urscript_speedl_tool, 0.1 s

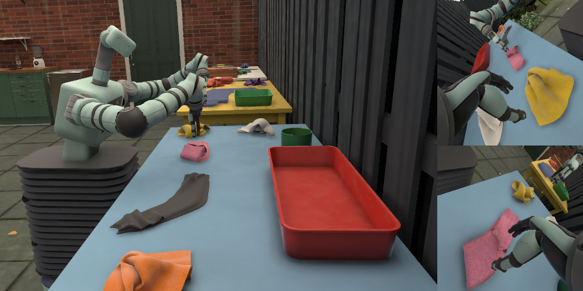R -104 337 1295, 0 98 -18, 3 18 98, 65, tips 13 1 105, 18 78 105, 3 78 105. L -89 273 1688, 0 100 0, -16 0 99, 50, tips 13 -8 105, 18 -71 105, 3 -71 105. Base. Camera 425, -1 29 96, 100 4 0

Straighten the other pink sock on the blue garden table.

speedl(in_tool([0.001, -0.063, 0.010, -0.57, 0.01, -0.05]), a=5) # right
rq_move(49) # right
set_thumb([0.000, 0.000, 0.000]) # right
set_index([0.000, 0.000, 0.000]) # right
set_middle([0.000, 0.000, 0.000]) # right
speedl(in_tool([0.000, 0.000, 0.000, 0.00, 0.00, 0.00]), a=5) # left
rq_move(98) # left
set_thumb([0.000, 0.000, 0.000]) # left
set_index([0.000, 0.000, 0.000]) # left
set_middle([0.000, 0.000, 0.000]) # left
set_base([0.000, 0.000, 0.00])
